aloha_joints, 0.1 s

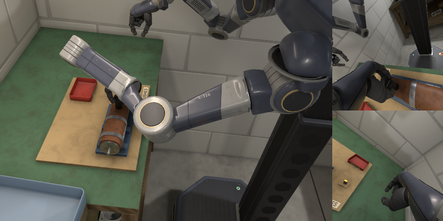R joints 63 47 -58 116 36 -94 22, 482 -288 1055, 6 0 -100, 100 -6 6, 6, tips 15 32 125, 16 62 125, 6 44 75, -10 40 66, -21 39 59. L joints 7 72 -66 47 97 -100 -97, 504 10 989, 0 0 -100, 72 69 0, 26, tips 15 -25 125, 23 -67 125, 6 -66 125, -10 -40 66, -21 -39 59. Torso joints 646. Base. Camera 338 762 1685, 1 -72 -70, -99 -8 8
[0.130, 1.255, -1.149, 0.828, 1.699, -1.746, -1.684, 0.27, 0.015, -0.025, 0.125, 0.023, -0.067, 0.125, 0.006, -0.066, 0.125, -0.010, -0.040, 0.066, -0.021, -0.039, 0.059, 1.102, 0.828, -1.013, 2.019, 0.628, -1.632, 0.391, 0.06, 0.015, 0.032, 0.125, 0.016, 0.062, 0.125, 0.006, 0.044, 0.075, -0.010, 0.040, 0.066, -0.021, 0.039, 0.059, 0.646, 0.000, 0.000, 0.000]

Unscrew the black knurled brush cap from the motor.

[0.152, 1.241, -1.141, 0.865, 1.691, -1.718, -1.620, 0.11, 0.015, -0.032, 0.124, 0.023, -0.065, 0.125, 0.006, -0.064, 0.124, -0.010, -0.040, 0.066, -0.021, -0.039, 0.060, 1.102, 0.828, -1.012, 2.019, 0.629, -1.632, 0.390, 0.06, 0.015, 0.032, 0.125, 0.016, 0.062, 0.125, 0.006, 0.044, 0.075, -0.010, 0.040, 0.066, -0.021, 0.039, 0.060, 0.646, 0.000, 0.000, 0.000]
